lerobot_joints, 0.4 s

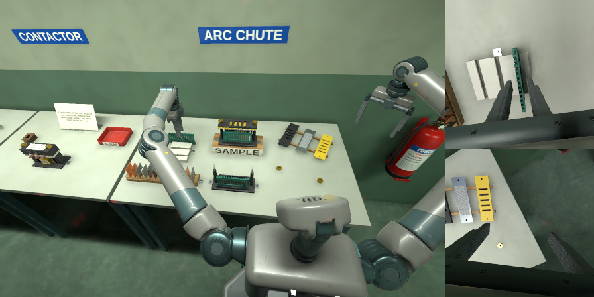R joints 135 43 -112 78 -61 106 -111, 602 -360 278, 0 0 -100, -58 -81 0, 128. L joints -58 136 47 51 119 -89 -92, 696 561 104, 0 0 -100, 100 -1 0, 32. Torso joints 565. Base. Camera -168 157 923, 67 13 -73, 13 -99 -6
{"right_j1.pos": 134.9, "right_j2.pos": 43.3, "right_j3.pos": -111.6, "right_j4.pos": 78.5, "right_j5.pos": -61.1, "right_j6.pos": 106.4, "right_j7.pos": -111.2, "right_grip.pos": 100, "left_j1.pos": -58.1, "left_j2.pos": 135.7, "left_j3.pos": 46.8, "left_j4.pos": 51.3, "left_j5.pos": 119.4, "left_j6.pos": -89.5, "left_j7.pos": -92.1, "left_grip.pos": 25, "t1.pos": 565.1, "forward.pos": 0.0, "left.pos": 0.0, "turn_left.pos": 0.0}

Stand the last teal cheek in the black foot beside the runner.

{"right_j1.pos": 134.9, "right_j2.pos": 43.3, "right_j3.pos": -111.6, "right_j4.pos": 78.5, "right_j5.pos": -61.1, "right_j6.pos": 106.4, "right_j7.pos": -111.1, "right_grip.pos": 100, "left_j1.pos": -59.3, "left_j2.pos": 134.7, "left_j3.pos": 46.6, "left_j4.pos": 53.3, "left_j5.pos": 119.0, "left_j6.pos": -87.1, "left_j7.pos": -91.2, "left_grip.pos": 25, "t1.pos": 565.2, "forward.pos": 0.0, "left.pos": 0.2, "turn_left.pos": 0.0}
